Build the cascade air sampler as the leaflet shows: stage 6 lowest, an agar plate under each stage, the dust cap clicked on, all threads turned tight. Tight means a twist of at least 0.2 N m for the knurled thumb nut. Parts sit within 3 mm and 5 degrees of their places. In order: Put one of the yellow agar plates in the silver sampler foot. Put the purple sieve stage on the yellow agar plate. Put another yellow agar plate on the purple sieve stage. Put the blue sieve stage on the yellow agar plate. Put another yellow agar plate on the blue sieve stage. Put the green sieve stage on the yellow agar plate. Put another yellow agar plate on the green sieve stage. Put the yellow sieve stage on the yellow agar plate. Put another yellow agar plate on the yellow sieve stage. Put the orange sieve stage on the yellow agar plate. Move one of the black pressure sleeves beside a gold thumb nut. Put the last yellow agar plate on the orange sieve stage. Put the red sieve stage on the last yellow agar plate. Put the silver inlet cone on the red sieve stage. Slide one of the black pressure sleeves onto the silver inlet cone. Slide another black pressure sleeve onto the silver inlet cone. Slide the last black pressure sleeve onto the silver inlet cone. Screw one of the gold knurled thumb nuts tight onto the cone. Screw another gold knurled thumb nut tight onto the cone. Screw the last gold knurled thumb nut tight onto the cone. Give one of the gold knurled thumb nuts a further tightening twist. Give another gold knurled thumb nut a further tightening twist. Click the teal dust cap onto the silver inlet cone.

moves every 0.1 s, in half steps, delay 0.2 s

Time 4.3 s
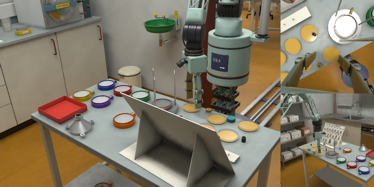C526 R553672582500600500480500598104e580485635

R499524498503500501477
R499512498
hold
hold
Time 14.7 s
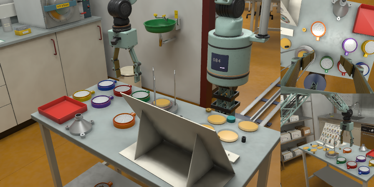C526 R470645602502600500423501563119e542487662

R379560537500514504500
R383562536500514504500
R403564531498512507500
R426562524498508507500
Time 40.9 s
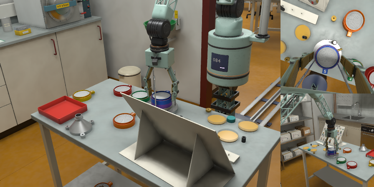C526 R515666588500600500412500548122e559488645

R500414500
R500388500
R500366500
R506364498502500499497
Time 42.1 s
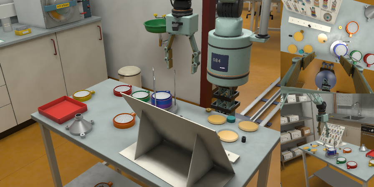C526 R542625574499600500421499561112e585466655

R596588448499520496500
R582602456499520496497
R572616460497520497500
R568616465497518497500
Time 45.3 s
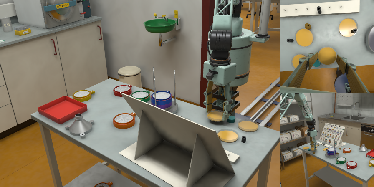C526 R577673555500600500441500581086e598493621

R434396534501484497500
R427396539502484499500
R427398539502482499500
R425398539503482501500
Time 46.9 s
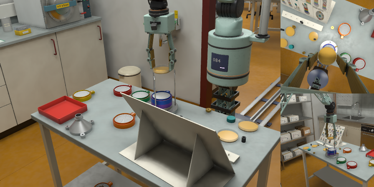C526 R515628588502600500413502549086e570469660

R499586498
R502564499
R502542499
R502528499
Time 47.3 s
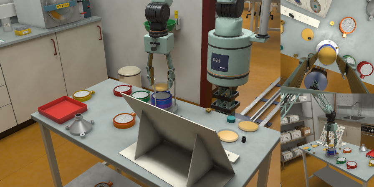C526 R514650588501600501413500549086e564480651

R500516500
hold
hold
hold
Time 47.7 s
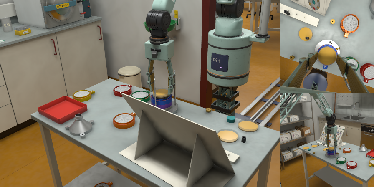C526 R514657588500600500413500549086e562483649

R502506499
R502510499
R500514500
R500512500
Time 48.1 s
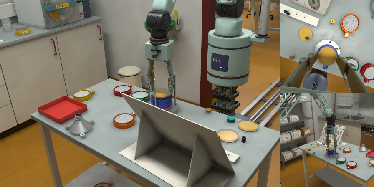C526 R515658588500600500413500549086e562483649

R500508500
hold
hold
R500502500500498500515
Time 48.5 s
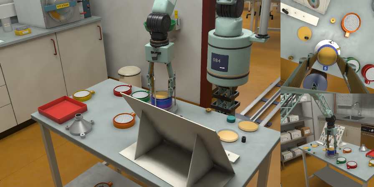C526 R515660588500600500413500549086e561485648

hold
R500502500500500500500
R500500500
hold
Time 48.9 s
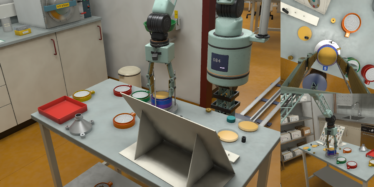C526 R515660588500600500412500548091e561485647

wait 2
R500482500
R500458500
R500420500
R500394500
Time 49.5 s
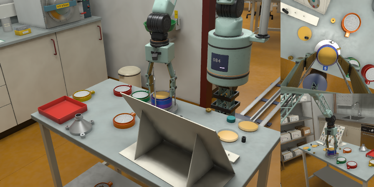C526 R515659588500600500412500548101e562484648

R497374503
R491372510502500499506
R470390535501504497500
R447416563501510497514
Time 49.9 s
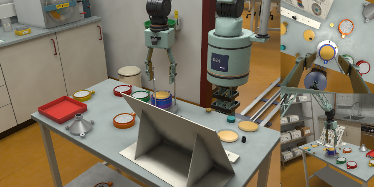C526 R515639589499600499412500548101e568473656

R425446589501512497500
R417468598501514497514
R415484603502514499500
R416498600503514501500
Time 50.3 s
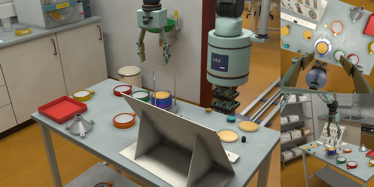C526 R505620600499600499415500553115e569464669

R436540578504510500500
R456588553504508500500
R478624526
R493632509503500503503
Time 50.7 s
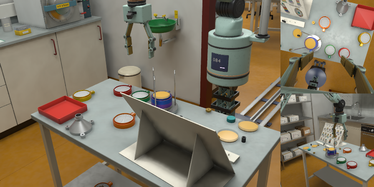C526 R490620619501600498420502560124e560463680

R501634502501500504500
R502634499
R500618500
R500600500
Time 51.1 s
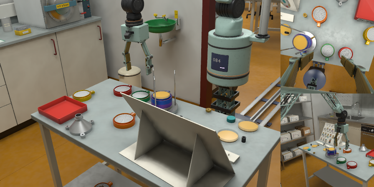C526 R487646622502600500421501561127e548475673

R502570499
R502544499
R502518499
R500506500
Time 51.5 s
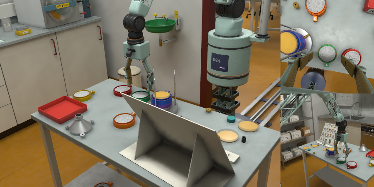C526 R487667622501600500421501562127e540487666

hold
hold
R500516500
R500532500
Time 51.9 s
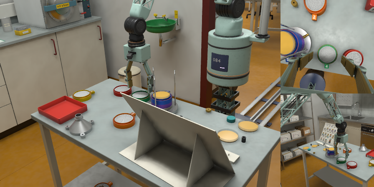C526 R487669622500600500421500562127e539488665

R498544501
R500542500
R500534500
R500524500500500500474
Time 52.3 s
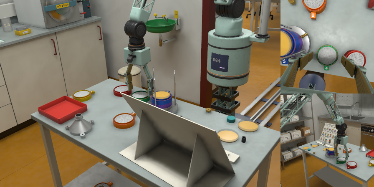C526 R487674622500600500421500562127e537492663

hold
R500504500
hold
hold
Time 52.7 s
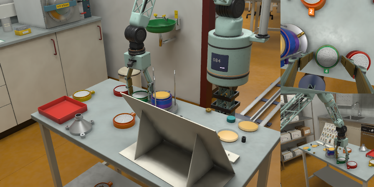C526 R487680622501600500421500562127e535495661

hold
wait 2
R500484500
R500464500
R500436500
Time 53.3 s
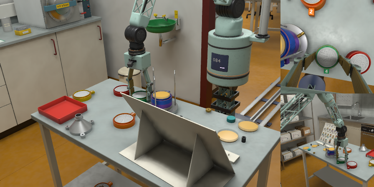C526 R487680622500600500421500562107e535495661

R500414500
R500388500
R500370500
R500360500
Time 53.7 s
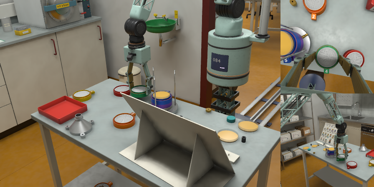C526 R487669622500600500421500562107e540488665

R499358498
R503360492
R513368482
R537400452502498499500
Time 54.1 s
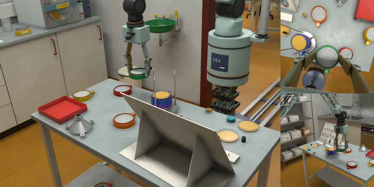C526 R487641622499600499421500562107e551472675

R566436421502494499500
R583474398502492499500
R589490391502492499500
R585508393499492498500
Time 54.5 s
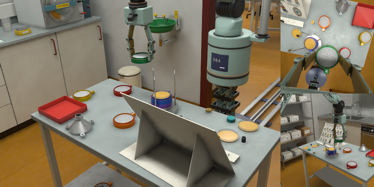C526 R494620614500600500420500560107e563463677

R578526402497494497500
R552570435
R527612468495498498500
R507630491
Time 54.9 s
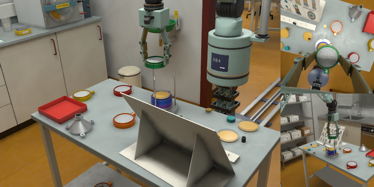C526 R511621592499600502417498556107e572466664

R503622501
R499594503
R499570503
R499546503
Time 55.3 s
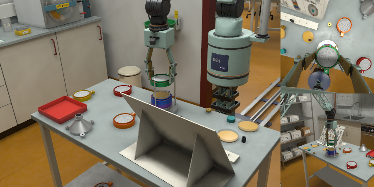C526 R515644588500600501417500556107e566477653

R501532502
R500516500
hold
hold
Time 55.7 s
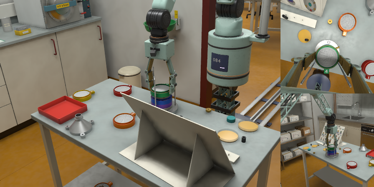C526 R514656588500600500417500556107e562482649

R501504502
R501508502
R500512500
R500512500
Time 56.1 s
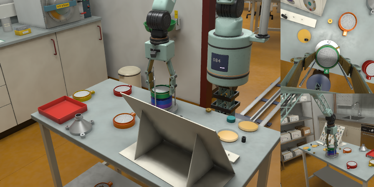C526 R515657588500600500417500556107e562483649

R500512500
R500510500
hold
hold
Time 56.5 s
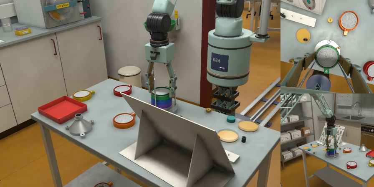C526 R514660588500600500417500556107e561484648

R501502502500500500514
hold
hold
hold
hold
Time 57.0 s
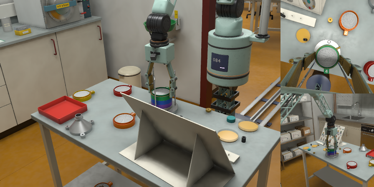C526 R515660588500600500417500556115e561485648

hold
R500482500
R500460500
R500422500
R499396498
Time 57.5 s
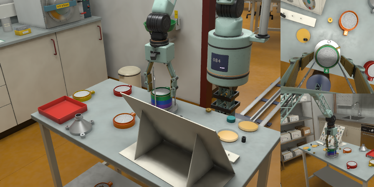C526 R514658588500600500417500556121e561484648

R503376497
R511378489502502499497
R537420462502510499500
R564470433504518499496
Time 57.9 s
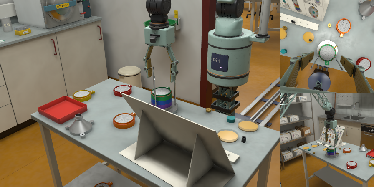C526 R515637588499600499417500556121e568474656

R582520413504522499500
R585542410502522499500
R588550411499522498500
R588552411497522499495
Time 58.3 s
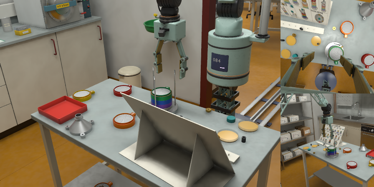C526 R528632575499600501425499566117e576471653

R588552411497522499500
R589552413497522499500
R589552413497522499500
R586552412496522500495
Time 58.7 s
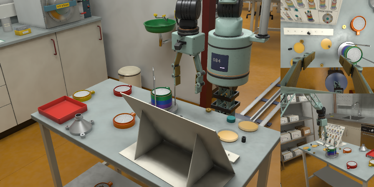C526 R545642557499600502436498577112e584480638

R586552412496522500500
R586552412495522498500
R588552411495522498500
R583554415496520500497
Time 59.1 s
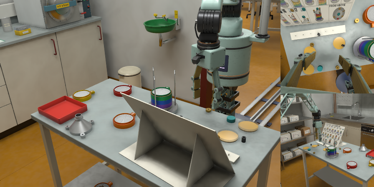C526 R563652539499600502450498586107e593490624

R572558430496518500500
R555560447496514500500
R531550469
R515536484
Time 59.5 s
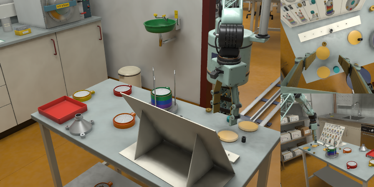C526 R578663523499600502462498593104e602503612

R503518497
hold
R498502501
hold
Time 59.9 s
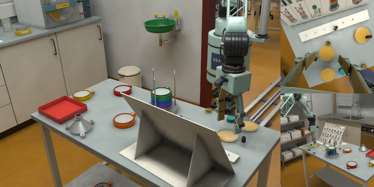C526 R581669520499600501464499593104e604509608

hold
hold
R499514496
R498530494
R499542496
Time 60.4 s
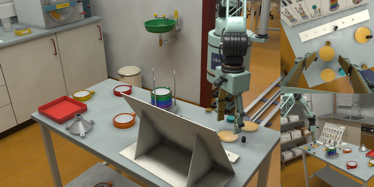C526 R581669520500600500464500593104e603509608

R501538497
R502532499
R500524500500500500477
hold
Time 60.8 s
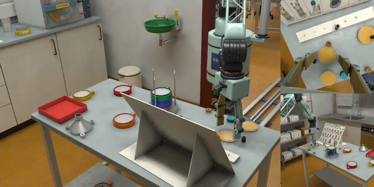C526 R581676520500600500464500593104e602514605

hold
R500500500
hold
hold
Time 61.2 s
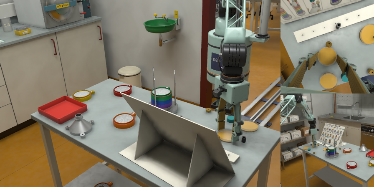C526 R581679520500600501464499593087e602516604

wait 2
R500484500
R500464500
R494438507
R483424517500498500500
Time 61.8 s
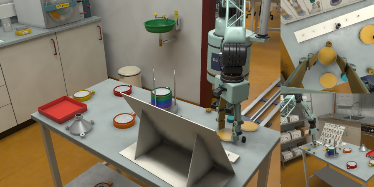C526 R581677519500600500464500593086e602515605

R458414542500488500500
R437412565501478497500
R423416579501474497500
R418418583504474499500
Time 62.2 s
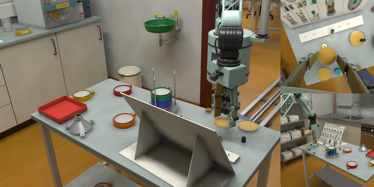C526 R576662525499600499459501591086e601504612

R418420583504476500500
R416420583504476500500
R416422583504474500500
R418422583504474500500
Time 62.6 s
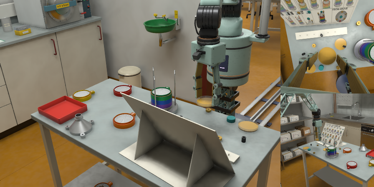C526 R559645542500600498443502582086e593487627

R418422583505474502500
R417424585505474502500
R414430588504474500500
R411442592504474500500
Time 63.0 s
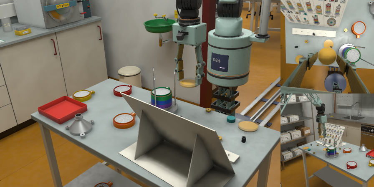C526 R545631557500600498430502572086e586475643

R405462594504474500500
R405490594504476500500
R421542579504482500500
R443588558503486503500
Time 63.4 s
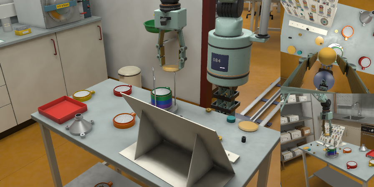C526 R525618578501600498417501555086e580466657

R468618529
R489618511
R500598500501500504500
R502572499
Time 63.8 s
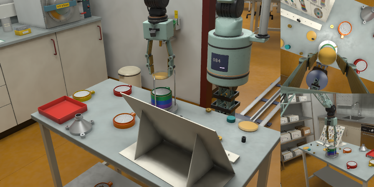C526 R514636588501600500412501548086e569471658

R500546500
R500532500
R500518500
hold
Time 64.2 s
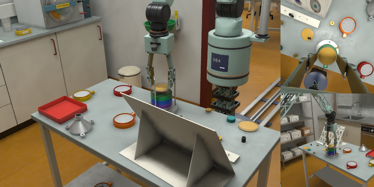C526 R514650588500600500412500548086e565479652

hold
hold
R499506498
R501512497
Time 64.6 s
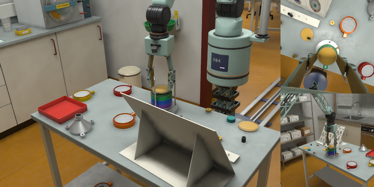C526 R514651588500600500412500548086e564480651

R501516497
R500514500
hold
hold
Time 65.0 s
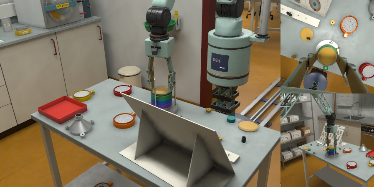C526 R515653588500600500412500548086e563481650

hold
R500502500500500500515
hold
hold
